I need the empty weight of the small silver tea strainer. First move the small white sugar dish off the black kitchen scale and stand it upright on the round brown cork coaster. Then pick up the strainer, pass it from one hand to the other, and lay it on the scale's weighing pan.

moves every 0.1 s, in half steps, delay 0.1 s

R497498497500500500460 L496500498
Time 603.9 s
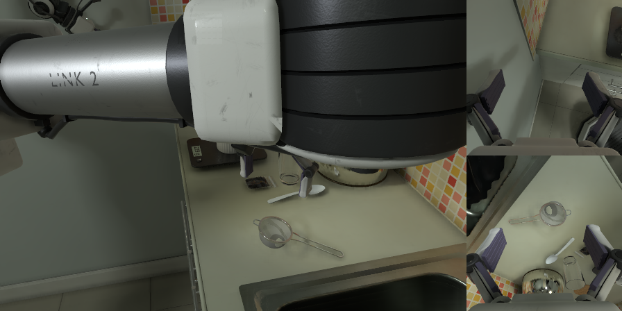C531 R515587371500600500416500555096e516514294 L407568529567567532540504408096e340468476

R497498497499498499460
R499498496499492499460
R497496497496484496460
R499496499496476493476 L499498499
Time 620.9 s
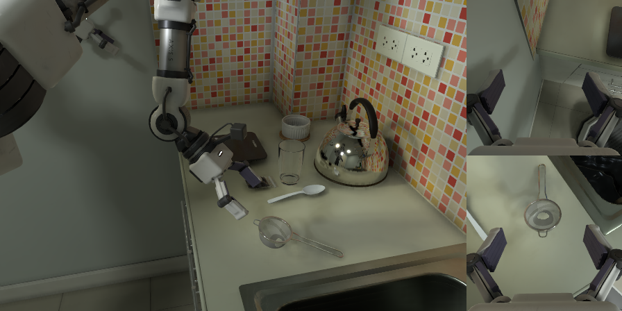C531 R506608388569569478470500405096e473494414 L406568529567567532540504408096e340467475

hold
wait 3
R499500499
hold
hold
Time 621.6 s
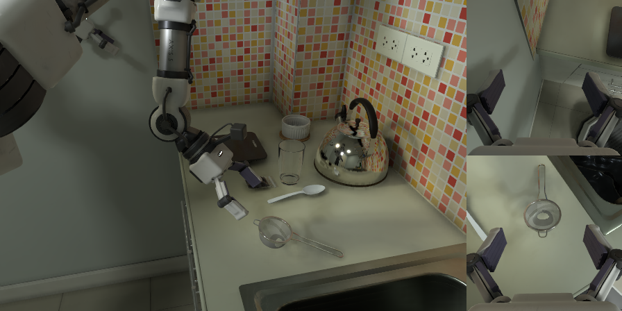C531 R506608388569569478470500405096e473494414 L406568529567567532540504408096e340467475

hold
R504508496
R511520495
R524540494
R533554491
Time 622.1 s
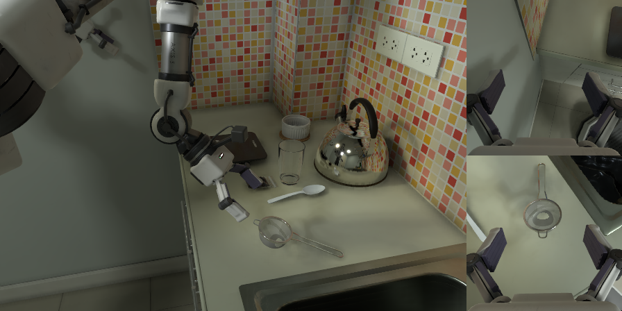C531 R507610388569569478470500405096e475496414 L406568529567567532540504408096e340467475

R537558490
R534554490
R531542489
R526534489
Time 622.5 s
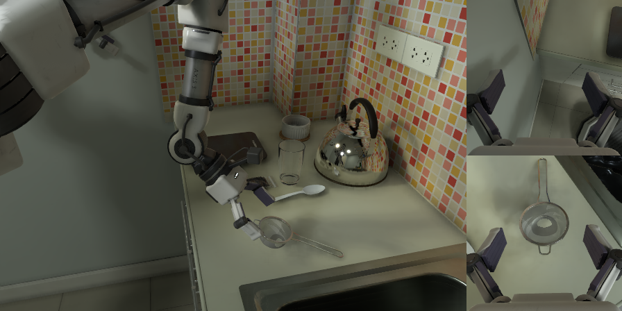C531 R515621386569569478470500405096e487507410 L406568529567567532540504408096e340467475

R521524491
R517518492
R510510493
R503504497
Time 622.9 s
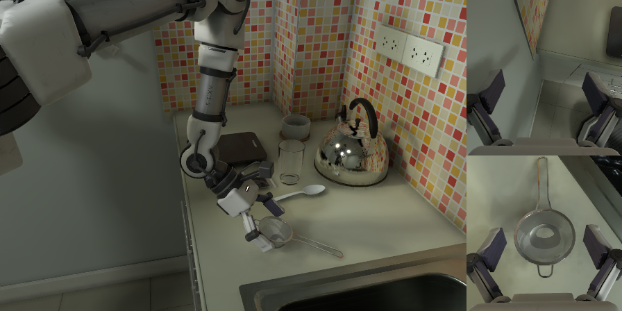C531 R519627385569569478470500405096e494513406 L406568529567567532540504408096e340467475

hold
R499498499501500501460
R499498499501500501460
R499498499500500500460
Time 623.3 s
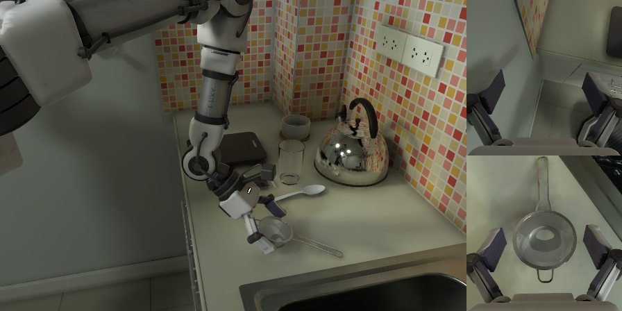C531 R520628385569569478470500405094e494513406 L406568529567567532540504408096e340467475

R499498499500500500460
R500500497500500500490
R500500497500500500490
R500500497500500500490
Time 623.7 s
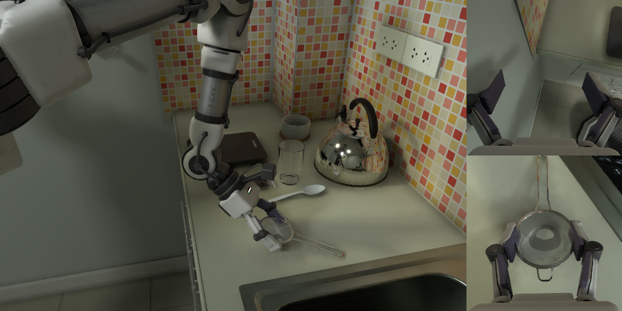C531 R520628385569570478470500405063e495513406 L406568529567567532540504408096e340467475

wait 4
R499488499
R496476498
R491458503500496500500
R486448508500492500500
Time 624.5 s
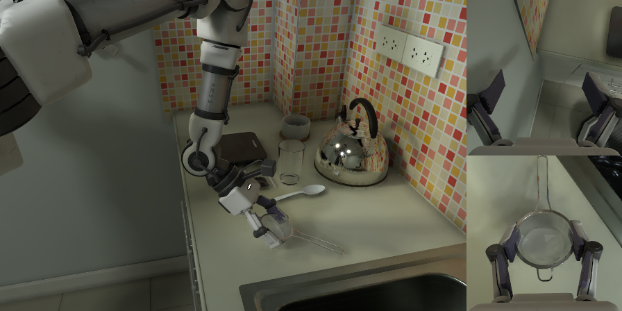C531 R520625385568570478470500405063e494511405 L406568529567567532540504408096e340467475

R477450519501482499500
R468460530500474497500 L497498497500500500460
R459468539500466497500 L499500499500500500460
R455472543500460500500 L500500497500500500460
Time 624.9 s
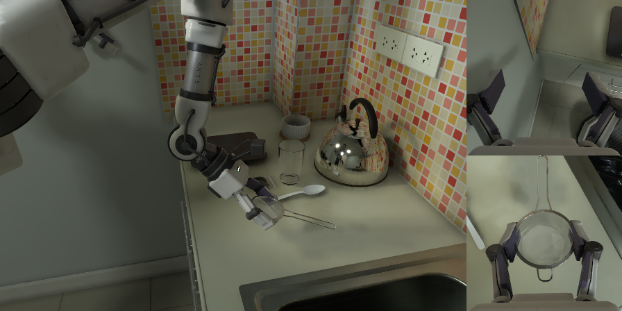C531 R514616390571569489484500401063e488502408 L406568529567567532540504408094e340467475

R451474544503458503500 L503502494500502500460
R449476543503458503500 L510502490501506499482
R447478543501458504500 L519508485501512499500
R447480543501458504500 L527514482500518497500
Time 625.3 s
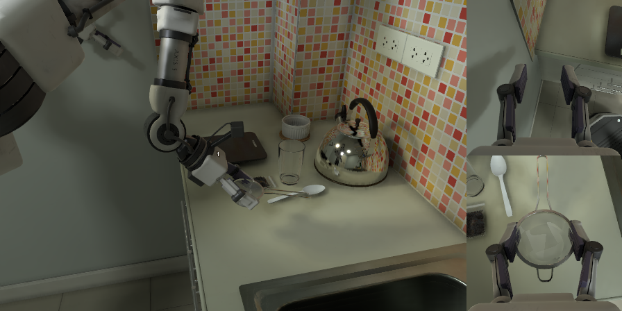C531 R504610399571570510513501401063e476498414 L408569528568567531537504407045e341468475

R449484545503458506500 L533516480500522497500
R451486547501458507500 L537516478500524497500
R455488551501458507500 L539518474499524499500
R458490554501458507500 L539518474499524499500
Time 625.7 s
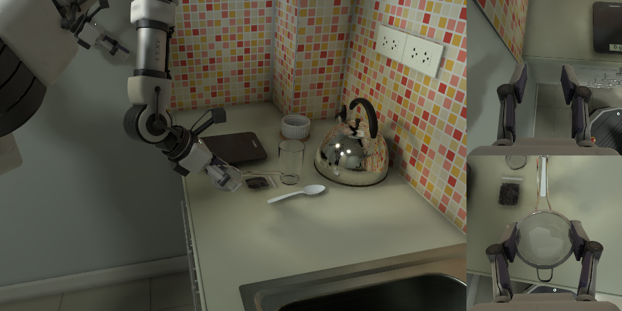C531 R494607408563572529540502409063e464495419 L415572525573566520523504403045e347471477

R463494563503456506500 L537518475500524497500
R469496569503456506500 L537518475500524497500
R475496576503456506500 L539518477500524497500
R481496579503458506500 L539518477500524497500
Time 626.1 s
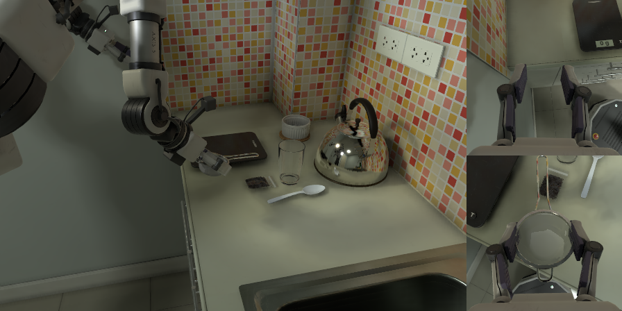C531 R487606422549574546565504424063e458492419 L423576520576565507506503400045e354476478

R487498582504458504500 L539518477499524499500
R492498582506458503500 L536516477499524499500
R497498581504456502500 L536518477499524499500
R499498578504456502500 L536516477500524497500
